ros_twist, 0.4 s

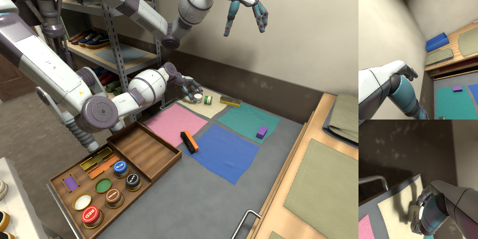R 435 415 34, 66 4 -75, -7 100 0, 47, tips 21 24 153, 30 91 155, 6 91 155. L 634 427 420, 17 4 -98, -96 -22 -18, 119, tips 21 14 152, 30 -130 154, 6 -130 154. Base. Camera 804 -412 606, -39 66 -64, 87 50 -2

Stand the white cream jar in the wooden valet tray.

right_twist: {linear: {x: 0.000, y: 0.001, z: -0.002}, angular: {x: 0.00, y: 0.00, z: 0.00}}
right_gripper: {position: 0.030}
right_thumb: {thumb_x: 0.001, thumb_y: 0.016, thumb_z: -0.003}
right_index: {index_x: 0.000, index_y: -0.008, index_z: 0.000}
right_middle: {middle_x: 0.000, middle_y: -0.005, middle_z: -0.002}
left_twist: {linear: {x: 0.000, y: 0.000, z: 0.000}, angular: {x: 0.00, y: 0.00, z: 0.00}}
left_gripper: {position: 0.119}
left_thumb: {thumb_x: 0.000, thumb_y: 0.000, thumb_z: 0.000}
left_index: {index_x: 0.000, index_y: 0.000, index_z: 0.000}
left_middle: {middle_x: 0.000, middle_y: 0.000, middle_z: 0.000}
cmd_vel: {linear: {x: 0.000, y: 0.000}, angular: {z: 0.000}}
